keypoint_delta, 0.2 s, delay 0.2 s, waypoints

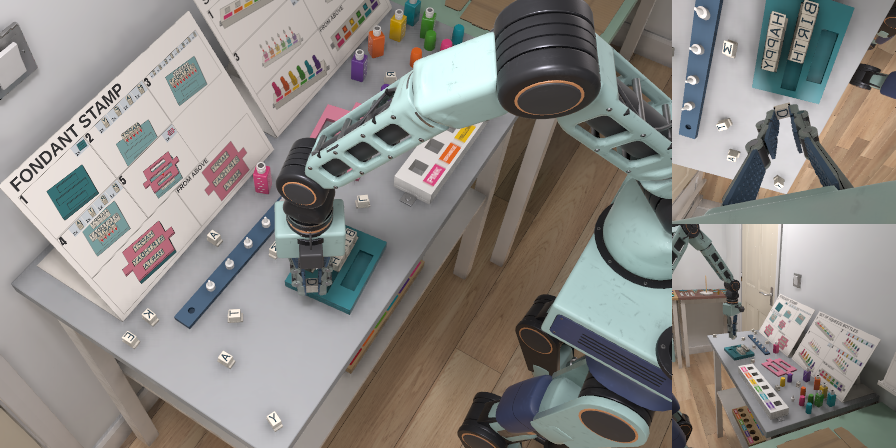R -37 1068 583, -1 100 -1, 100 1 5, 18. Base. Camera 1156, 0 84 54, 100 0 0

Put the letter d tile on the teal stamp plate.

R523516545509500517492499486 B499500500
